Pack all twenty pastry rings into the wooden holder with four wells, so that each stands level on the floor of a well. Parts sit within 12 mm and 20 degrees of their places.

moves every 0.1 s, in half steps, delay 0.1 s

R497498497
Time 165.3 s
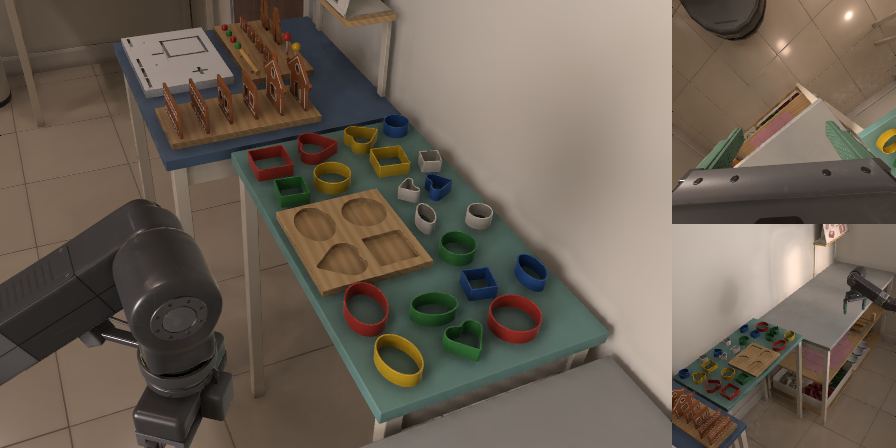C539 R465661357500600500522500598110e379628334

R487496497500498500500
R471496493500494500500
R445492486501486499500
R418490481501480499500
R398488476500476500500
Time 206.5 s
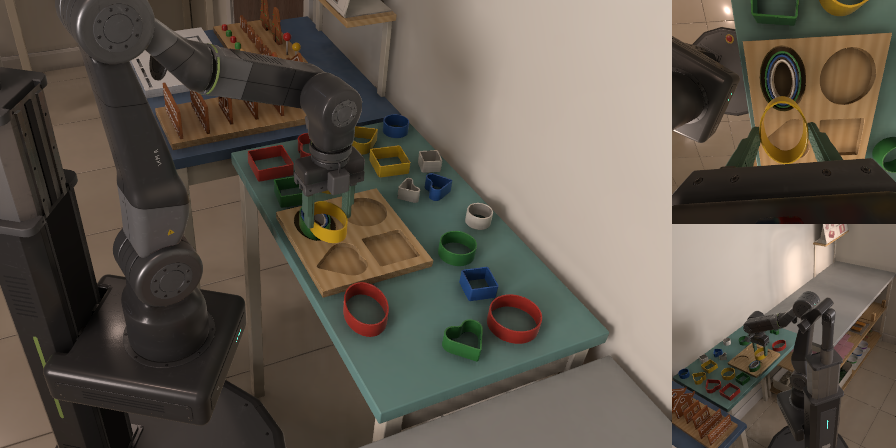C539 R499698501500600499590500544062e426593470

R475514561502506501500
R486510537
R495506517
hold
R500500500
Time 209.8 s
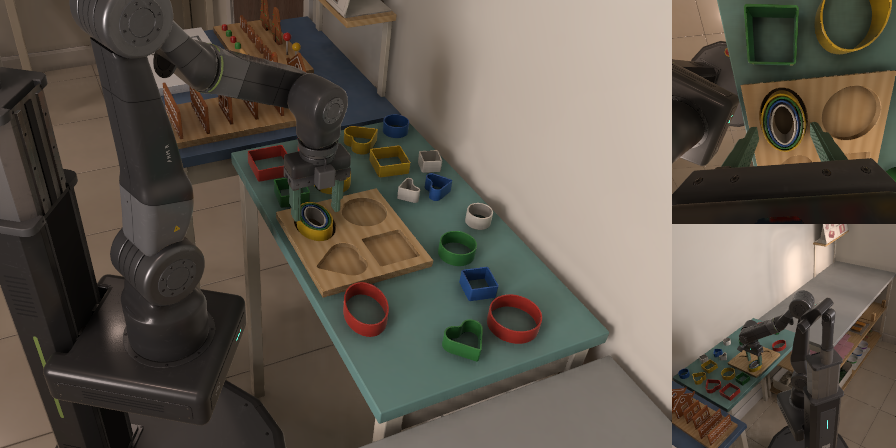C539 R494705512500600500592500540069e429593473

R540482400500510500500
R542494394500510500500
R542500394498510499500
R542506394498510499500
R542510394498510499500
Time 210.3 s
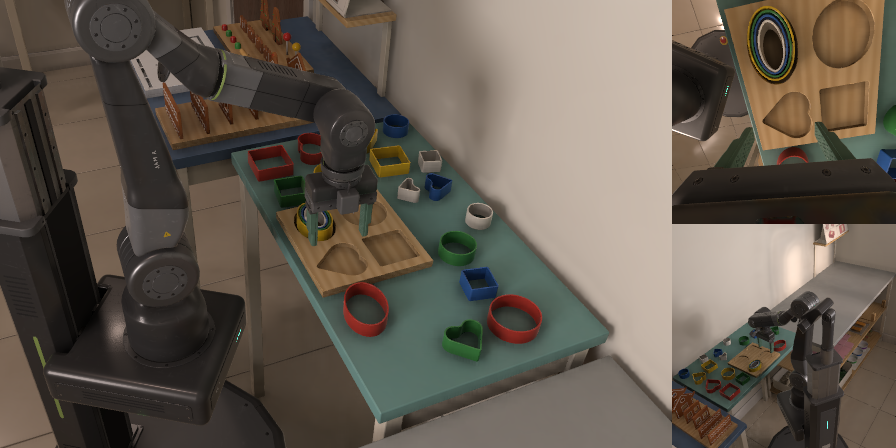C539 R506698485500600501595500532081e427593472

R540516400498510499500
R535522411497508501500
R526522435497506501500
R515518461498504499500
R505510483
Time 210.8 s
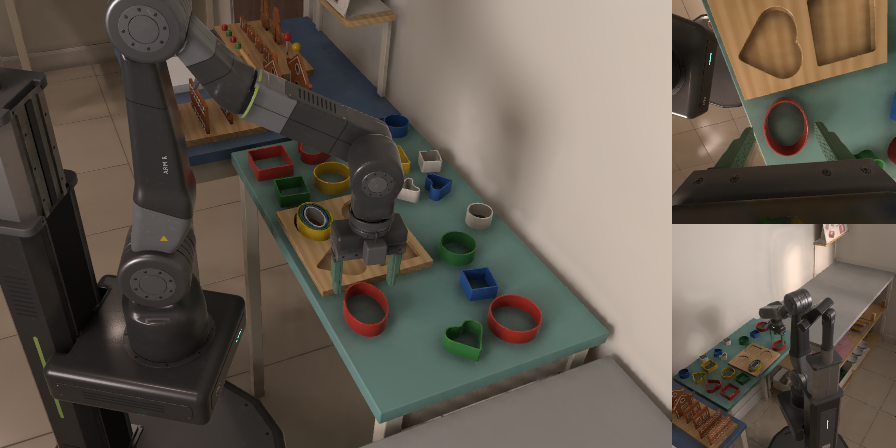C539 R516703461499600501597500524081e440593473

hold
hold
hold
hold
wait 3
R499512502
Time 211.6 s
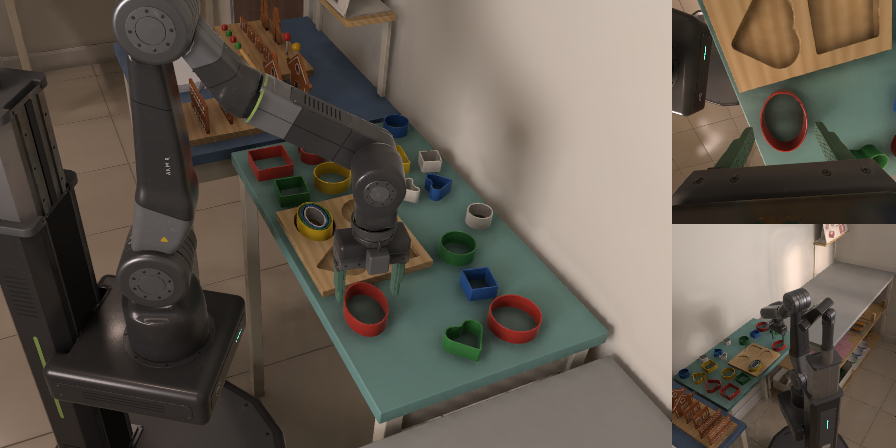C539 R517704459500600500597500523081e441593473

R499526502500502500500
R499534502
R498532499
R500522500
R500512500
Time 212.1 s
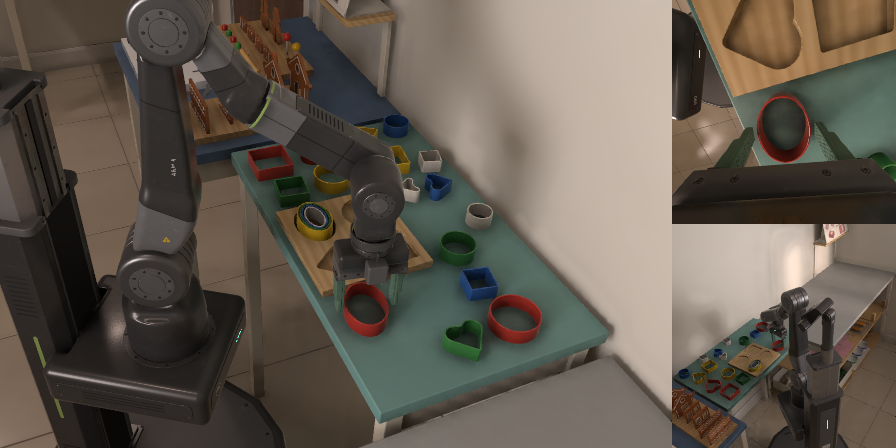C539 R516711459500600500597500522081e446594473

hold
hold
R498500499500500500482
hold
hold
hold
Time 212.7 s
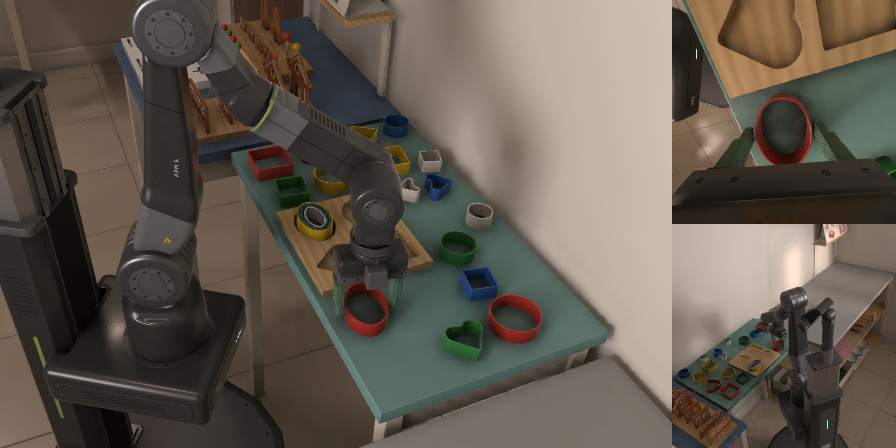C539 R516712459500600500597500522081e447594473

hold
hold
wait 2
R500484500500500500490
R498466504
R494444513
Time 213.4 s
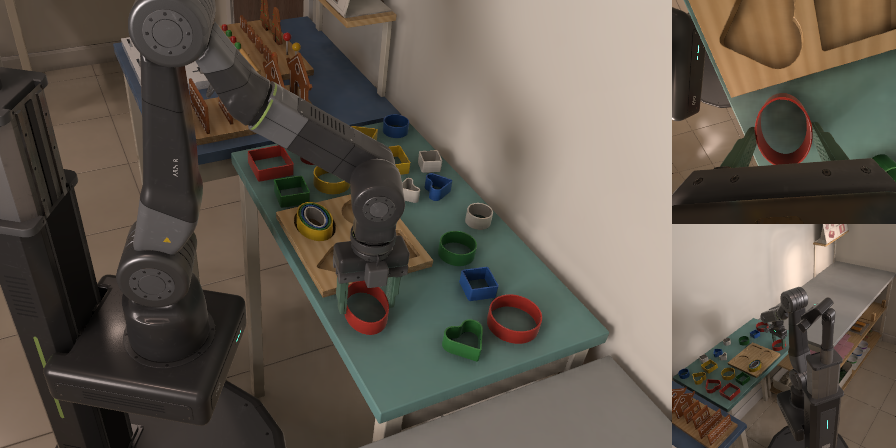C539 R517710459500600500598500522071e446594473

R488434527500498500500
R476446555500494500500
R467468580500492500500
R462484590500490500500
R462492590502490501500
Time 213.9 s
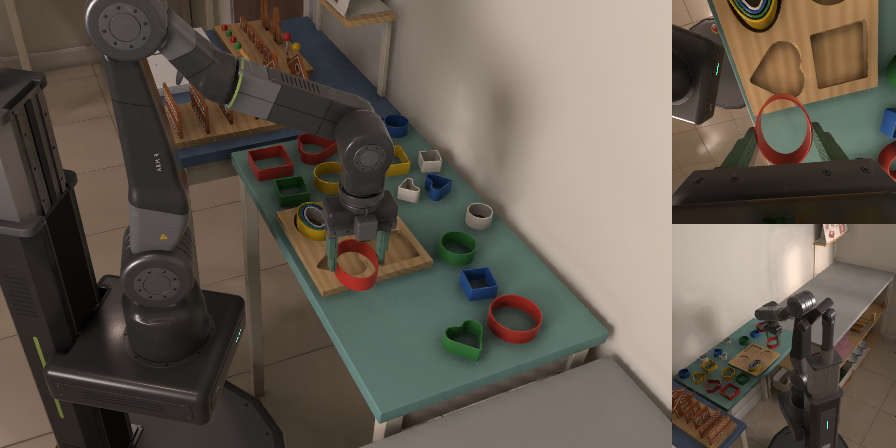C539 R511697473500600499596500527071e432593473

R464496591502490501500
R463502593502490501500
R461506594502490501500
R462508592502490501500
R465514585502492501500
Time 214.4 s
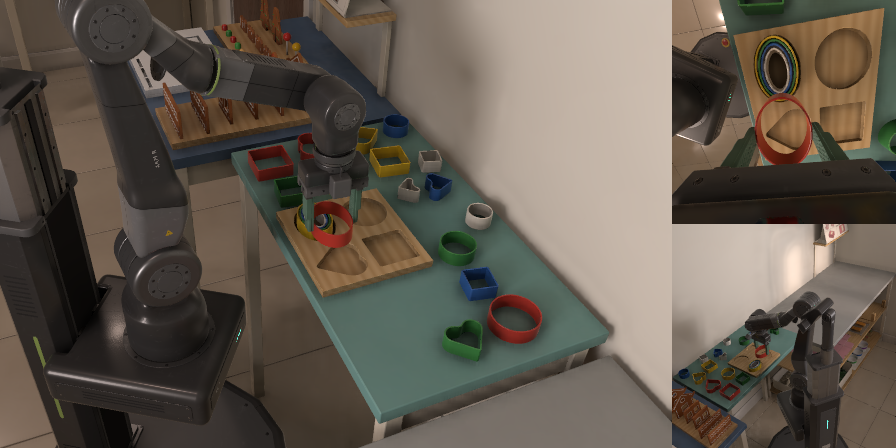C539 R500697498500600499593500536071e425593470

R469518576502492501500
R478516556502494501500
R487514534
R495508515
hold
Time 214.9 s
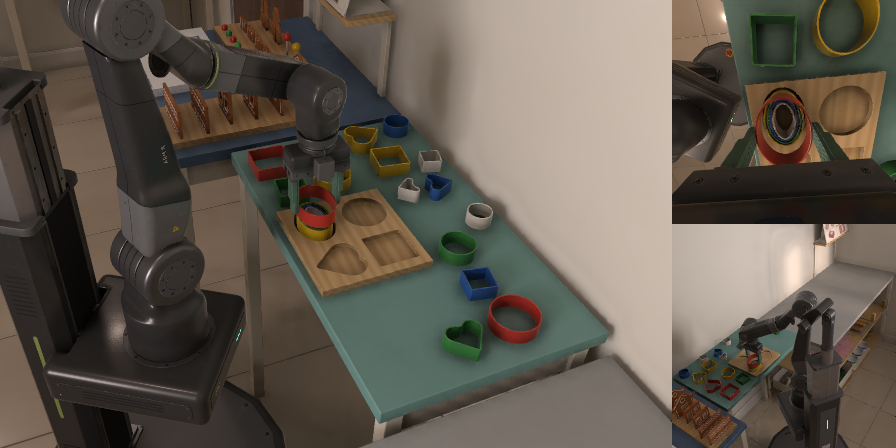C539 R494701513500600499592500540071e428593471

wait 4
R501500498
hold
hold
hold
R499508497500498500500
R499518497
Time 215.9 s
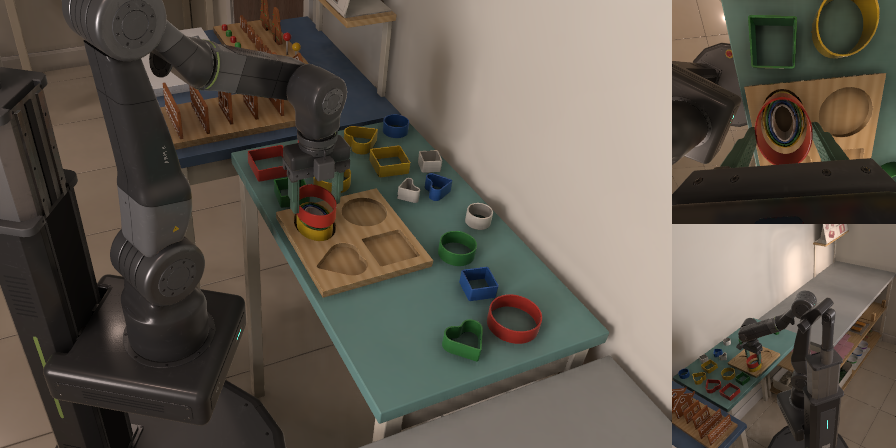C539 R494701513500600500592500540071e428593472

R501526498
R500530500
R500530500
R500526500
R501518498
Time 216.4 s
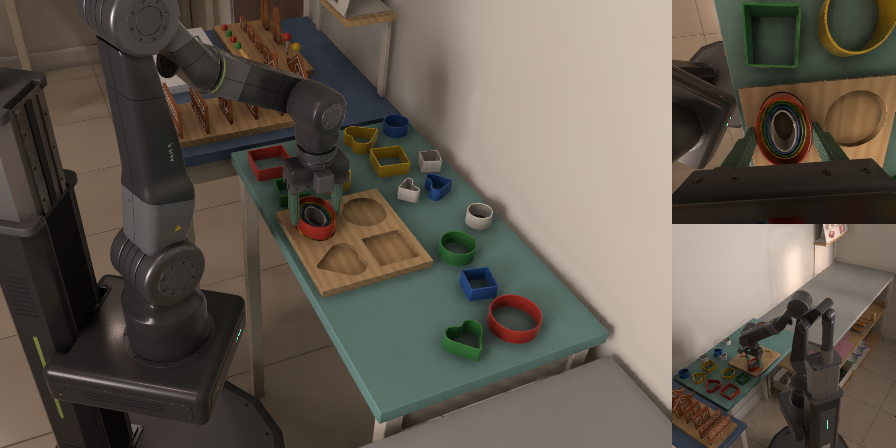C539 R494708513500600500591500541071e432593475

R501510498500500500510
R498506499500500500507
R498502499
hold
hold
hold
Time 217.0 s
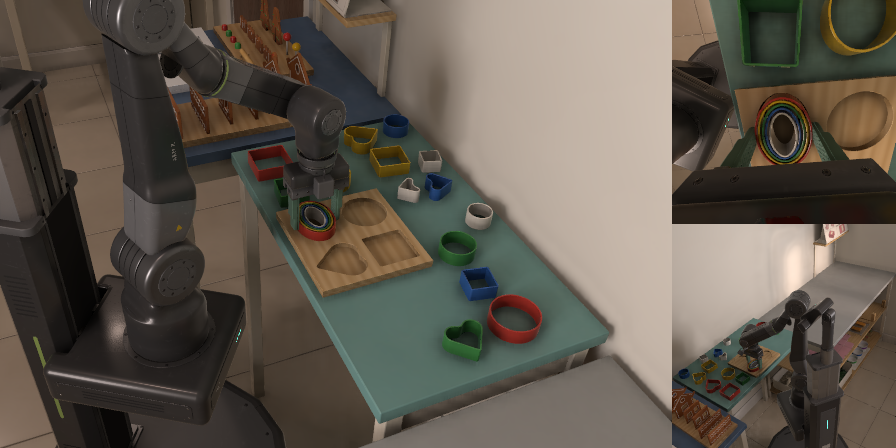C539 R494711513500600500591500541071e433593477

hold
hold
hold
hold
R501482498
R504464502500498500500
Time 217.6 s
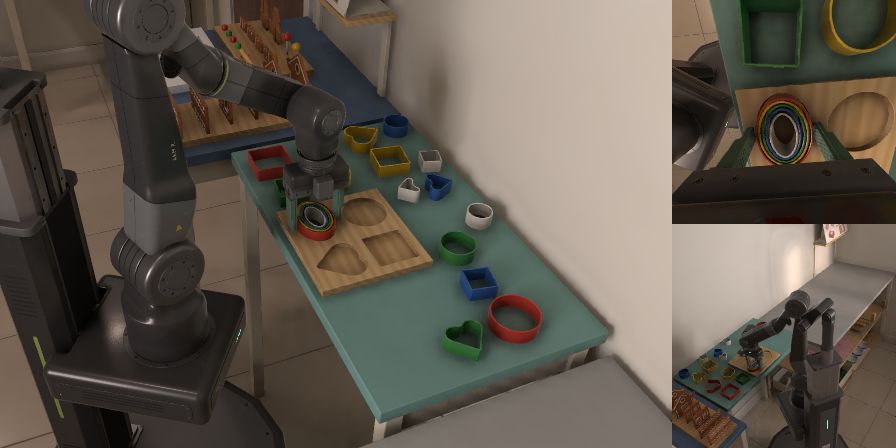C539 R494711513500600500591500541078e433593477

R522450514500488500500
R546446529500478500473
R570460544500468500500
R583478554500458500500
R591492557500454500500
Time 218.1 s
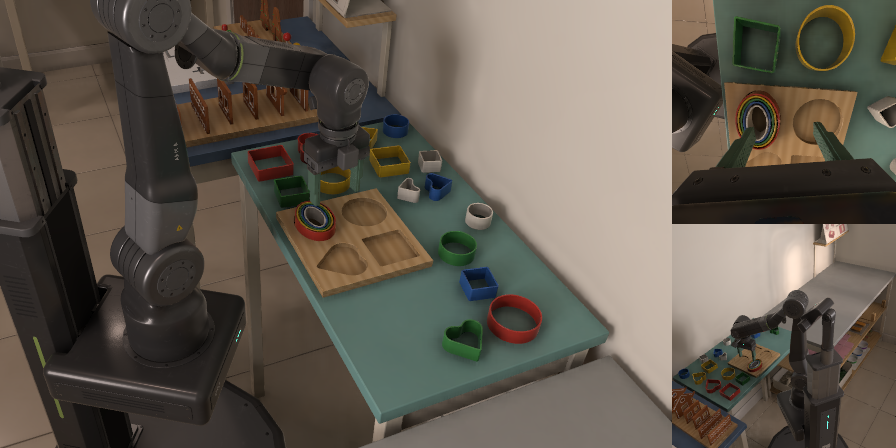C539 R503699519500600500584500554078e435593478

R592498558501454498500
R591504557501456498500
R589510557500456500500
R583516554500458500500
R575520548503462499500
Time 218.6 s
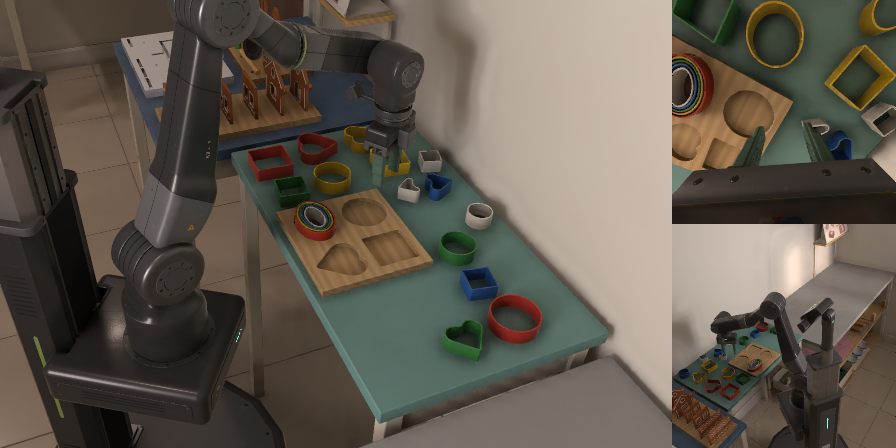C539 R528699535500600499553501585051e456598495

R554520532503474499500
R530516517501486498500
R510506507501494498500
hold
R498498499
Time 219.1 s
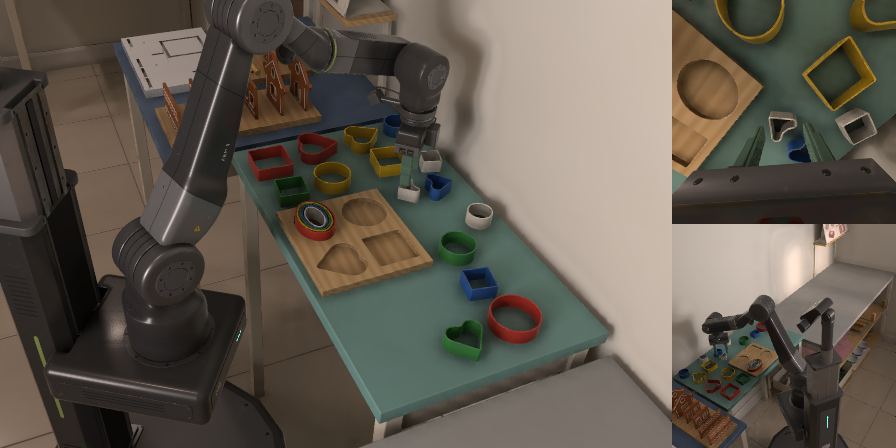C539 R540704544500600500534500594051e467605504

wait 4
R496496498
hold
hold
hold
R499514497500498500500
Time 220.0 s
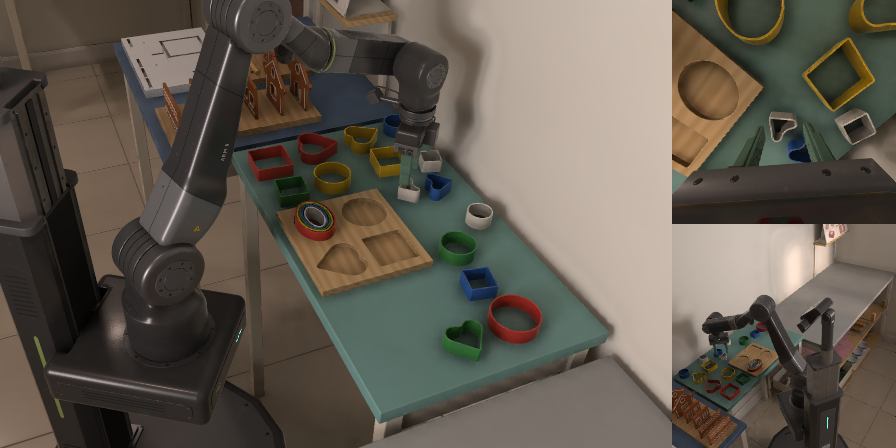C539 R540704544500600500534500594051e467604504

R497526497500496500500
R498532499
R498530499
R498524499
R499512497
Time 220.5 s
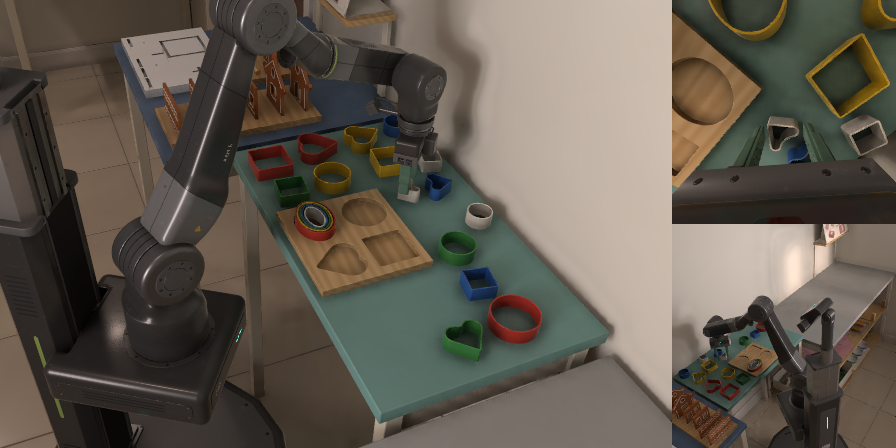C539 R540710544500600500533500595051e469606506

hold
hold
R498500499500500500482
hold
R498498499
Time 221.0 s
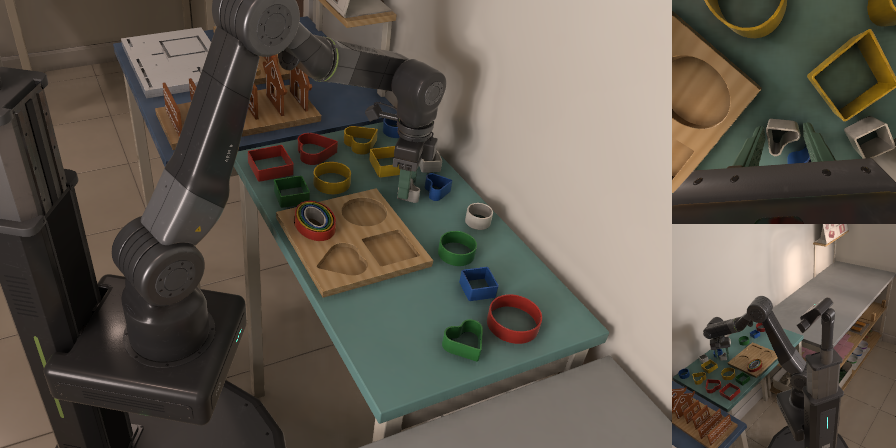C539 R540712544500600500533500595051e470606506

hold
hold
hold
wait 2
R499484497
R496466494
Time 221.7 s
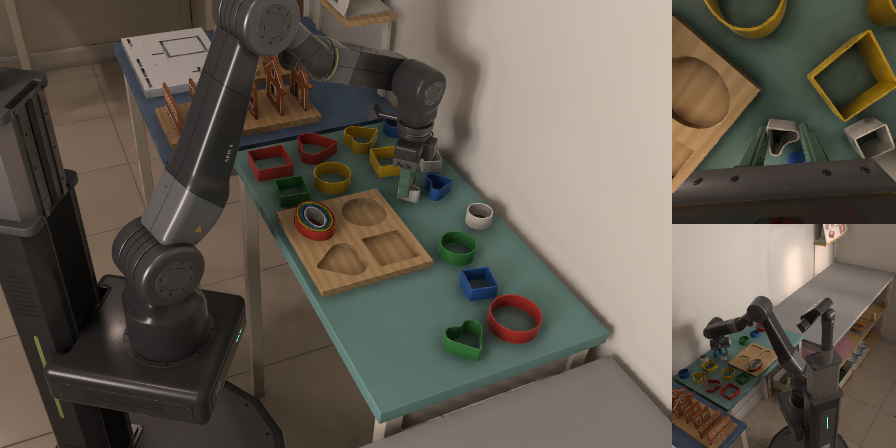C539 R540712544500600500533500595041e470606506

R483450475
R467444451
R456452430500498500500
R450466421500496500500
R447478418
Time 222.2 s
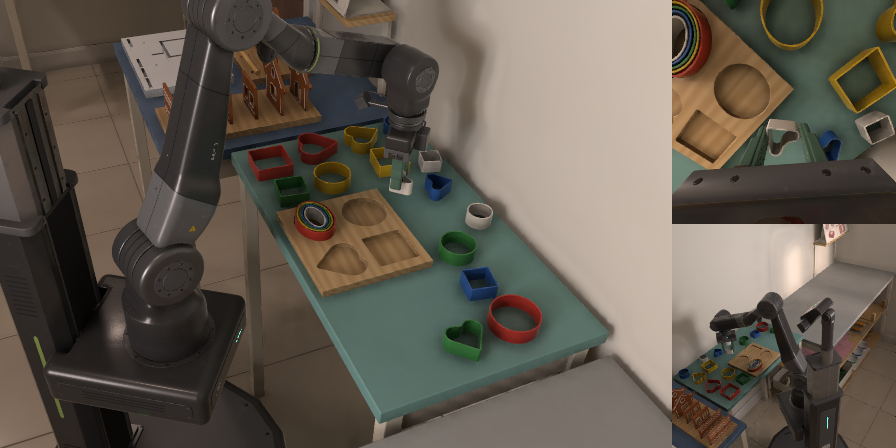C539 R533700532500600500532500595041e460600497

R444486414497498501500
R444492414
R446496413500498500500
R447500413500496500500
R446504415
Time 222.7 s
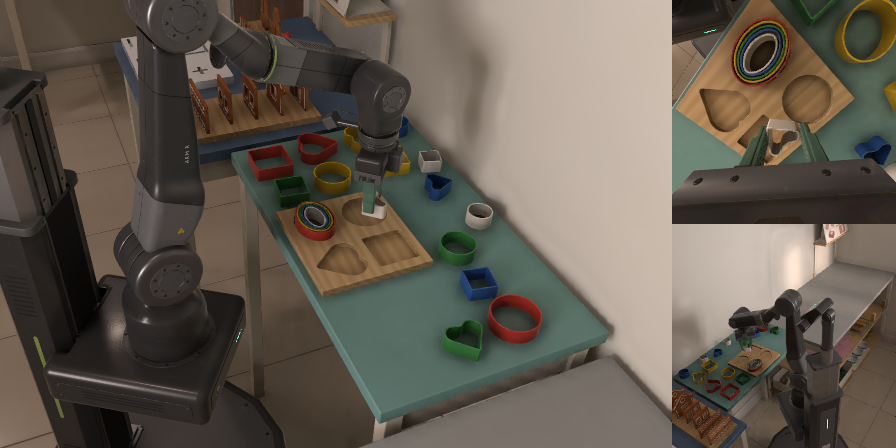C539 R520697511500600500530500595041e444594482

R448510420499498502500
R454514430500498500500
R468514449498498499500
R481512470
R491508485
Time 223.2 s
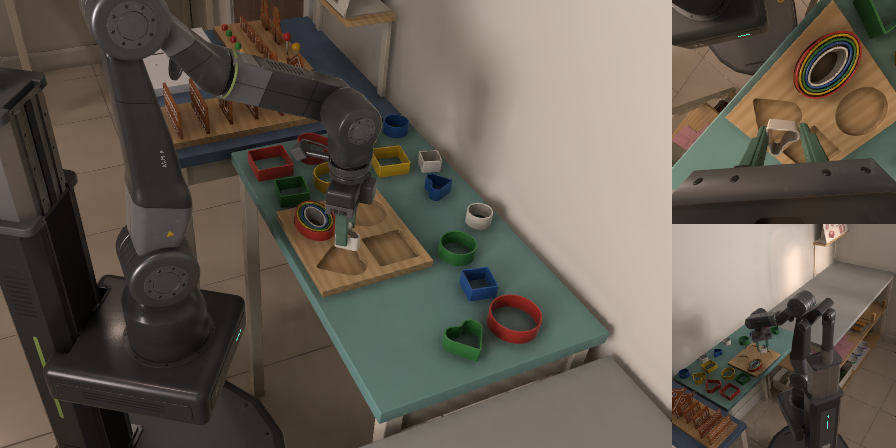C539 R507700491500600500527500596041e431593473

hold
hold
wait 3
R502500501
hold
hold
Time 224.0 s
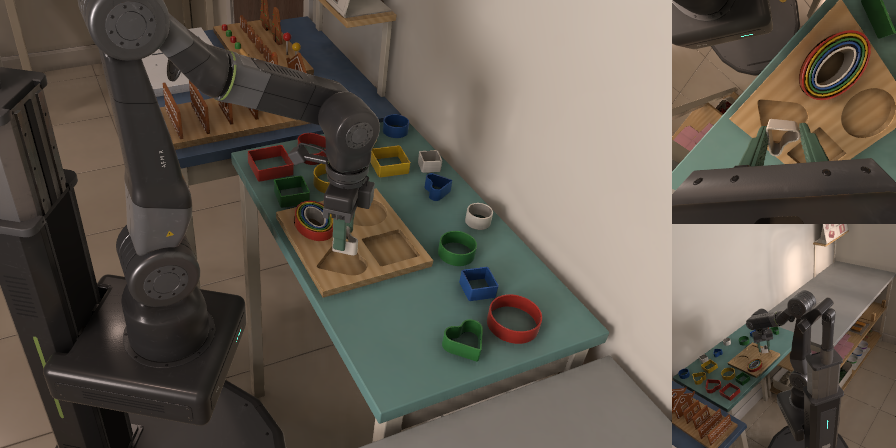C539 R507701490500600500527500596041e431593473

hold
R500508500500498500500
R498518499
R498526499500498500500
R500528500
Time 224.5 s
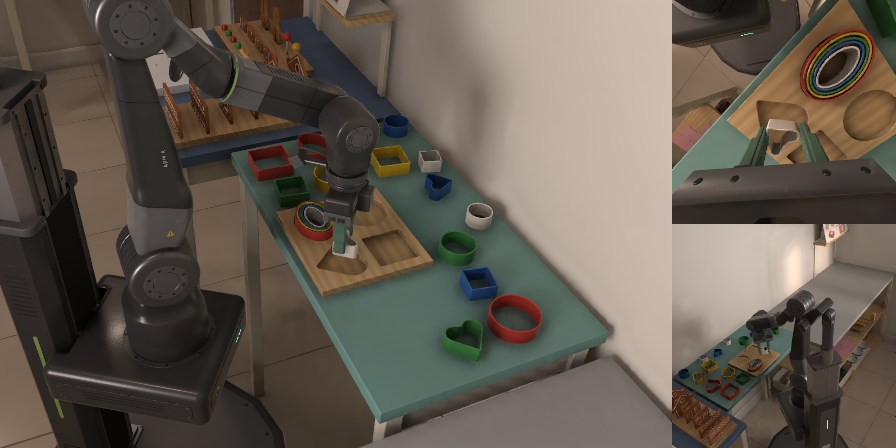C539 R507704490500600500526500596041e432593474

R500528500
R498526499
R498520499
R500512500500500500510
R500504500500500500507
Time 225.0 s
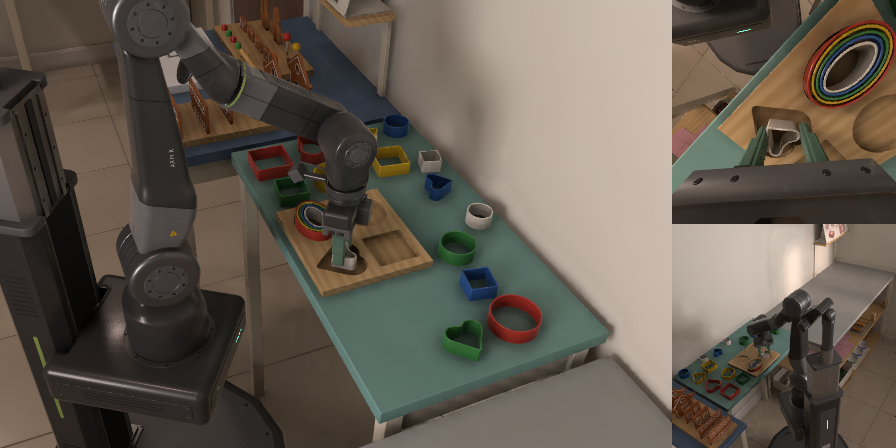C539 R507711490500600500526500597041e437593476

hold
hold
hold
hold
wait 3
R501484498
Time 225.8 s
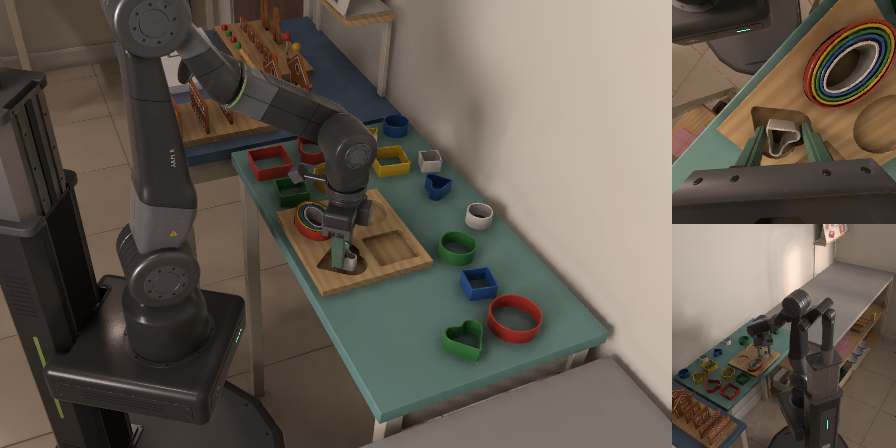C539 R507711490500600500526500597048e437593476

R504468502
R516454518500502500500
R532448536500504500512
R552460556500506500500
R563478569500508500500
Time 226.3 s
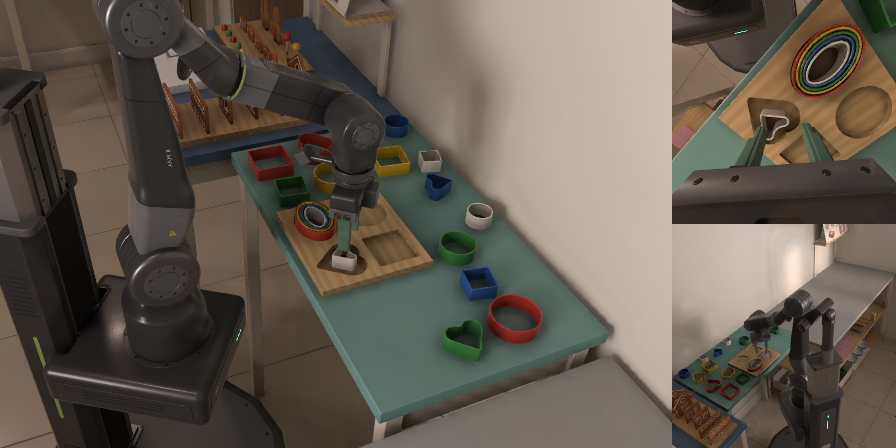C539 R510702494500600500527500596048e435593475

R568490574502508501500
R568494574502508501500
R568498574500508500500
R568500574501508498500
R568502574501508498500
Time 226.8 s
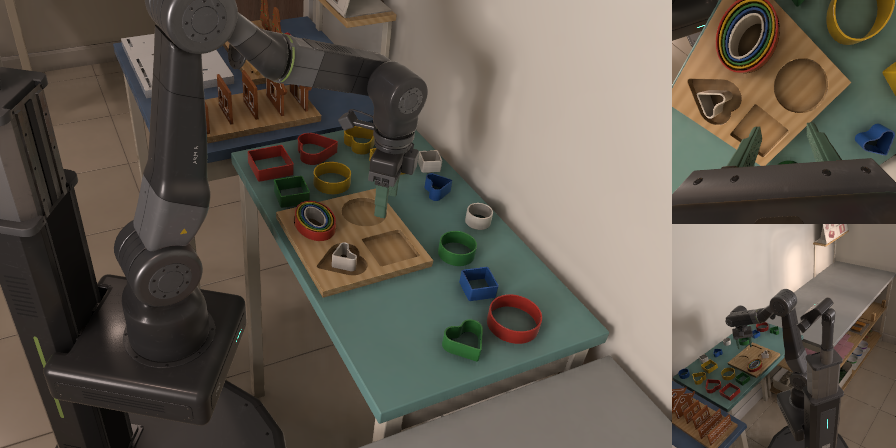C539 R526698512499600500534501594060e452596486

R568504574501508498500
R568508574503508499500
R565510570502508501500
R562514567500508500500
R554518561501508498500
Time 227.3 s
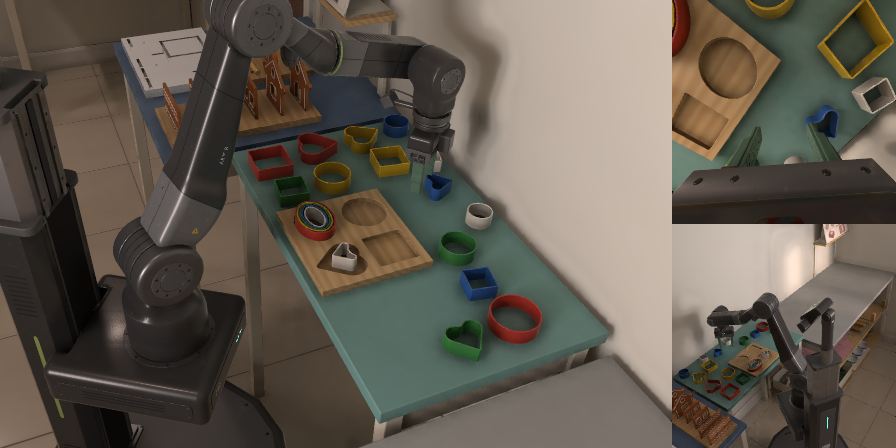C539 R545700533500600500541500591060e469604500

R538516543
R523510523
R509504510
hold
hold
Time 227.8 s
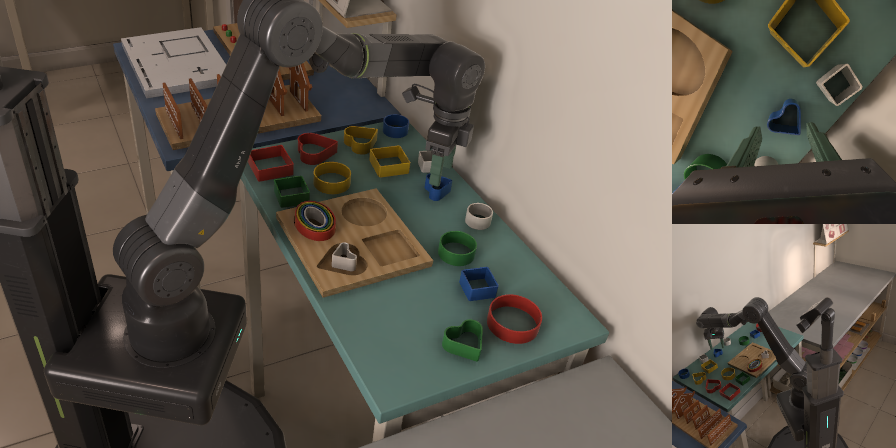C539 R556704545500600500545500589060e478611508

R499498497500502500500
hold
hold
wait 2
R496496498
R495496498
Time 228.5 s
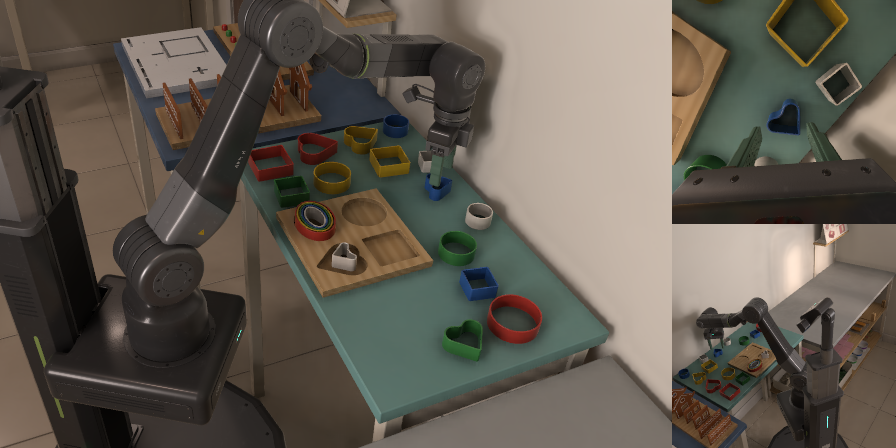C539 R556704545500600500546500589060e478611508

hold
hold
hold
R499512497500502500500
R499526497500504500500
R498534499500504500500
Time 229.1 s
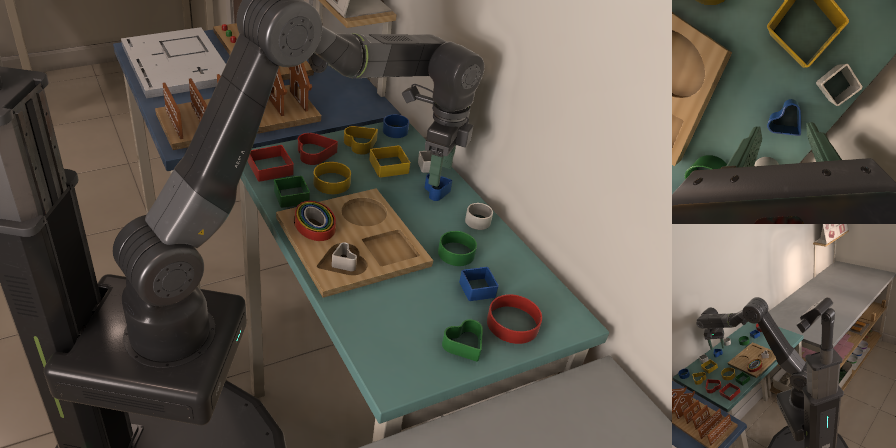C539 R556705545500600500546500589060e478611508

R498530499
R498520499
R499512497
hold
hold
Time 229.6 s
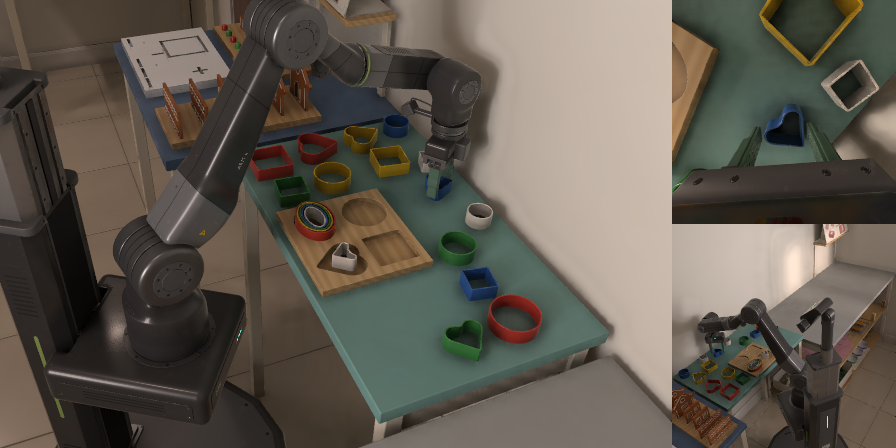C539 R556712545500600500548500588060e480613510

R496498498501500498482
hold
hold
hold
hold
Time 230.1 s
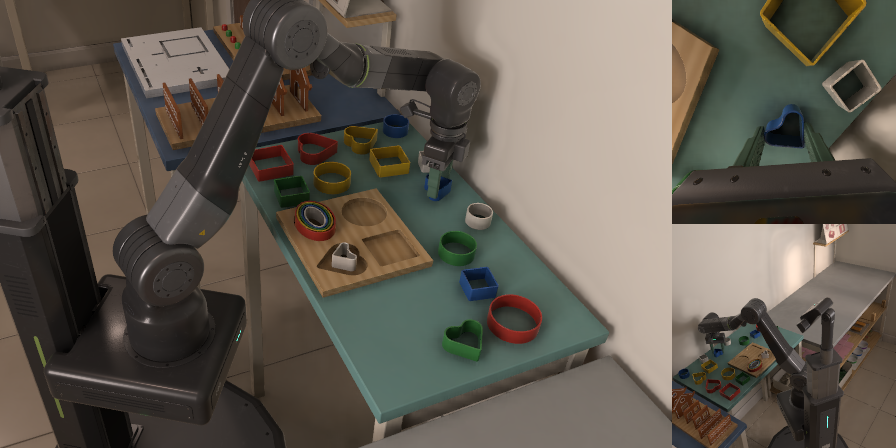C539 R556712545500600500548500588050e480613510

hold
R498482499
R495464496500494500500
R485454485500474500500
R475454472500454500500
R467464466500442500500
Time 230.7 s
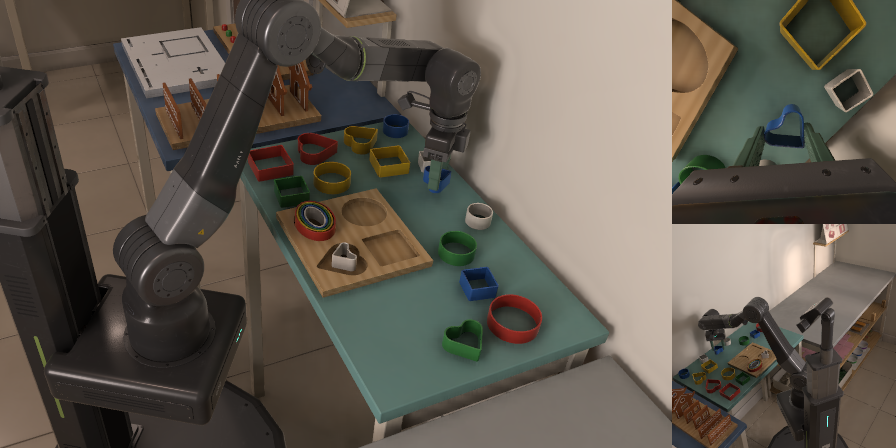C539 R554705543500600500536500593050e478611508

R466474463500438500500
R466482463499438502500
R466484463499438502500
R466488463500438500500
R466490463500436500500
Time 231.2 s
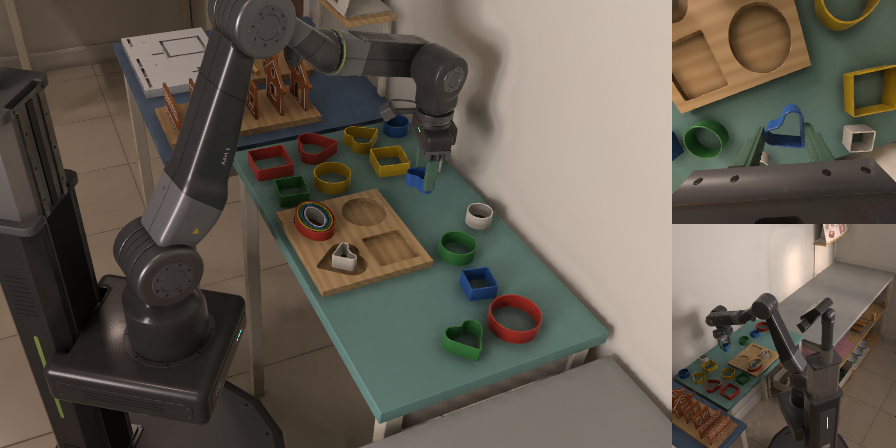C539 R546699533500600500478500598050e469604500

R466490463500436500500
R465492465500438500500
R466494463500438500500
R466494463498438499500
R466494463498438499500
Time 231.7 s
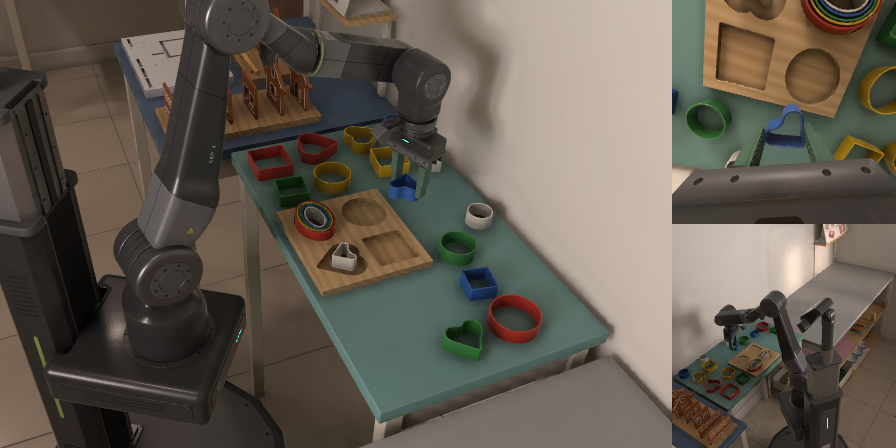C539 R537698523500600500427500568050e460599493

R466496463500436500500
R466496463500436500500
R466496463500438500500
R466498463500438500500
R466500463500438500500
